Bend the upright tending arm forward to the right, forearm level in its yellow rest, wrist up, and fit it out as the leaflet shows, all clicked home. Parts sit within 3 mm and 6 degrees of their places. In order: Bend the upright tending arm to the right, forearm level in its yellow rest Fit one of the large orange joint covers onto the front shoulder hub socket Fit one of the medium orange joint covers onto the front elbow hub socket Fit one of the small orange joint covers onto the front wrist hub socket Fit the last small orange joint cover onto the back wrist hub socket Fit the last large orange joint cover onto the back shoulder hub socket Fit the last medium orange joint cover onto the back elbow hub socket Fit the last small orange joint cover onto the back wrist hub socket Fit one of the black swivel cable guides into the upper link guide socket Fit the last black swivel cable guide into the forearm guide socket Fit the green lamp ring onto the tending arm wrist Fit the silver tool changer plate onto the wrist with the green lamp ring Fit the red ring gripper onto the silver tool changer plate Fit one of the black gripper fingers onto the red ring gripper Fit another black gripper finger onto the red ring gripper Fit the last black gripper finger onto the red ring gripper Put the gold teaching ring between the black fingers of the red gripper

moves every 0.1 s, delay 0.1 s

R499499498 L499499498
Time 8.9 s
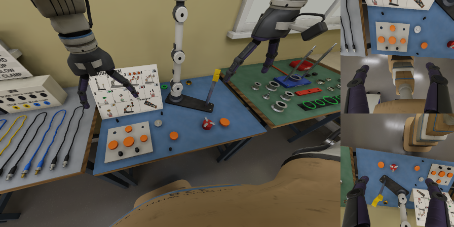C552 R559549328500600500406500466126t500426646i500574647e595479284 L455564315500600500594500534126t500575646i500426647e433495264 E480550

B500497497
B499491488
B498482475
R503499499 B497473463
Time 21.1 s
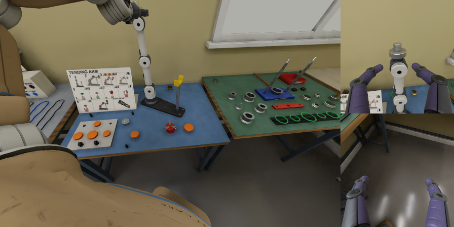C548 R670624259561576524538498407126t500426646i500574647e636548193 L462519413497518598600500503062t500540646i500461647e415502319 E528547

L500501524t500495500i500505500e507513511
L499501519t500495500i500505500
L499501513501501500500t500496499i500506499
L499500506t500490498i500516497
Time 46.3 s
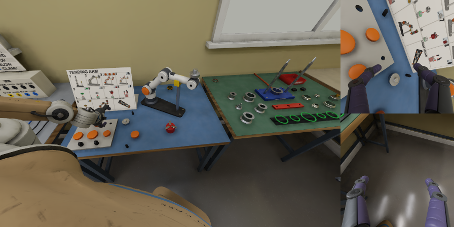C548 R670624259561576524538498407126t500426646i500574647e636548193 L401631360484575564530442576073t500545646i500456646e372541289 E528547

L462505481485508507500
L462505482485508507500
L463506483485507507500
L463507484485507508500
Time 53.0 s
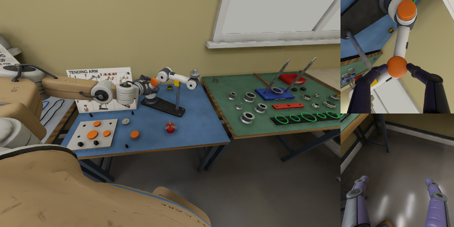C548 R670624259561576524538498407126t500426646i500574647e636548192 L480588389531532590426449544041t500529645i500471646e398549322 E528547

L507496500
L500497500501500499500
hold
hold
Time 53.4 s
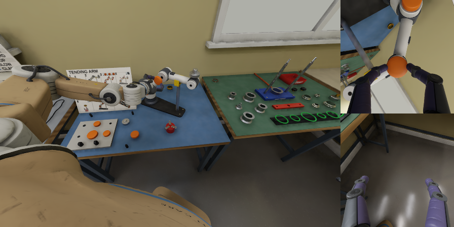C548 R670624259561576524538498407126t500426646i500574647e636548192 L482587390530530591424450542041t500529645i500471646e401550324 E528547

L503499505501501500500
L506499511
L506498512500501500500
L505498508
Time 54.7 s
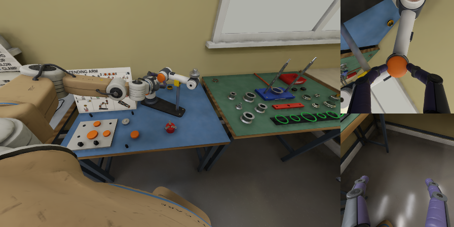C548 R670624259561576524538498407126t500426646i500574647e636548192 L486587397531530590425450543041t500529645i500471646e405550326 E528547

L501498502
hold
hold
L499498499
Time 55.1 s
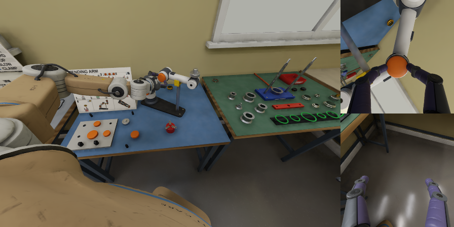C548 R670624259561576524538498407126t500426646i500574647e636548193 L487587398531530590424450542041t500528645i500471646e406550327 E528547

L498498497
hold
hold
hold
Lt500488497i500519495
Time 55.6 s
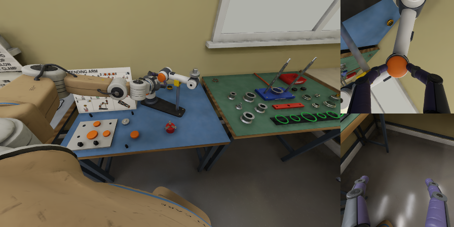C549 R669624259561576524538498407126t500426646i500574647e636548192 L486587397531530590424450542041t500529645i500470647e405550326 E528547

Lt500501500i500501500
Lt500502500i500498500
L498498498t500504500i500496500
Lt500510500i500491499
Lt500510500i500490499
hold
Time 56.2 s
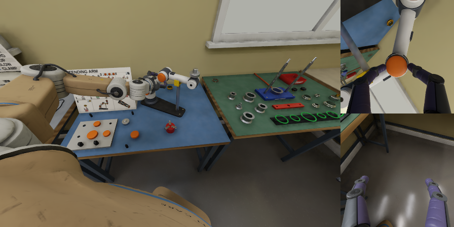C548 R670624259561576524538498407126t500426646i500574647e636548192 L486587397531529590424450542055t500536646i500464647e405550326 E528547

Li500497500
hold
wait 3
L498499497
L497498493
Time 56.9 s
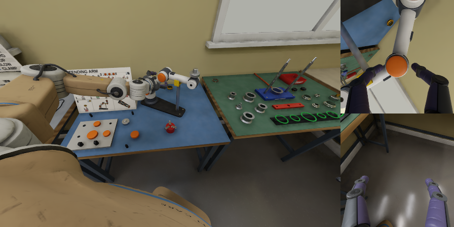C548 R670624259561576524538498407126t500426646i500574647e636548192 L486587397531530590425450543065t500540645i500459646e405550326 E528547

L495497489
L494497489
L493499489500500501500
L492500488499501503500
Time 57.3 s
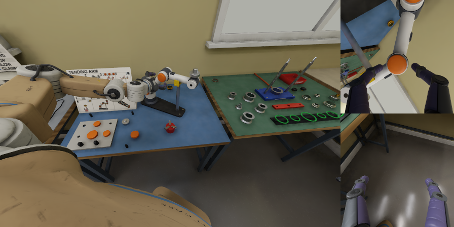C548 R670624259561576524538498407126t500426646i500574647e636548192 L484587393531530590425450543065t500541645i500459646e402550324 E528547

L490502490498503507500
L486505494497505512500
L482508497496507516500
L478511500494508517500
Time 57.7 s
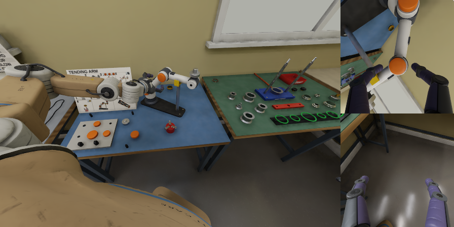C548 R670624259561576524538498407126t500426646i500574647e636548192 L480589390532537587434442548065t500541645i500459646e397547322 E528547

L474513501493508516500
L470515500492508515500
L467516499491509515500
L466516498491509515500
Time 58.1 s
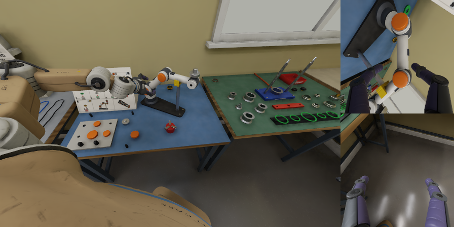C548 R670624259561576524538498407126t500426646i500574647e636548192 L468596390532553579456434562065t500541645i500459646e391544317 E528547

L464517496491509515500
L461518493491510515500
L459518491491510514500
L459518489491509514500
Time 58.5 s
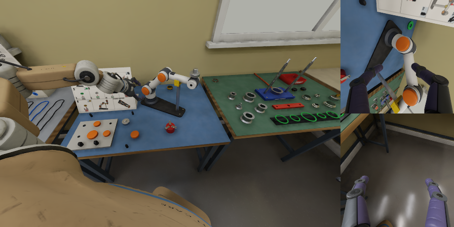C548 R670624259561576524538498407126t500426646i500574647e636548192 L452604387529569566481436575065t500541645i500459646e385543311 E528547

L458519487491509515500
L458518486491509515500
L457518486491509515500
L457518485491510515500
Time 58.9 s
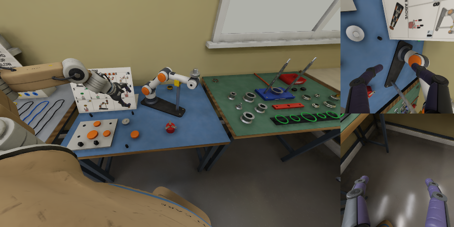C548 R670624259561576524538498407126t500426646i500574647e636548193 L434613382521582553505445583065t500541645i500459646e381542306 E528547

L457518484492510515500
L456518484492509515500
L457517484492509515500
L457518484492510516500
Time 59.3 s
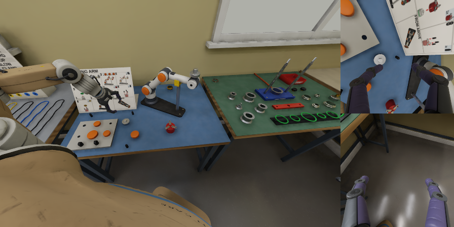C548 R670624259561576524538498407126t500426646i500574647e636548193 L415622375508591540528459587065t500541645i500459646e379542304 E528547

L459518484492510516500
L459518485493509515500
L460518487493509515500
L462519488493509516500
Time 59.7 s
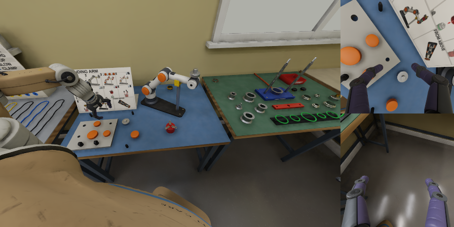C548 R670624259561576524538498407126t500426646i500574647e636548193 L397630368493595530548477585065t500541645i500459646e379543303 E528547

L464519489493509516500
L467518490493509514500
L476512493495506510500
L489505497
